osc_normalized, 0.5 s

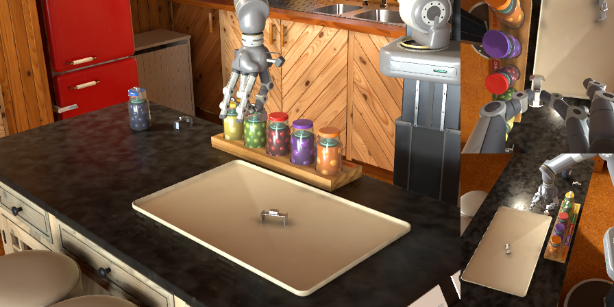R 469 -325 211, 0 0 -100, 99 -14 0, 8, tips 0 -17 175, 30 96 176, 0 14 178, -30 97 176. Base. Camera 1980 683 816, -75 -55 -38, -57 82 -5

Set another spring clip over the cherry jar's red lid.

[-0.585, 0.060, 0.002, -0.004, -0.005, -0.128, 1.00, 0.000, 0.000, 0.000, 0.000, 0.000, 0.000, 0.000, 0.000, 0.000, 0.000, 0.000, 0.000, 0.000, 0.000, 0.000]
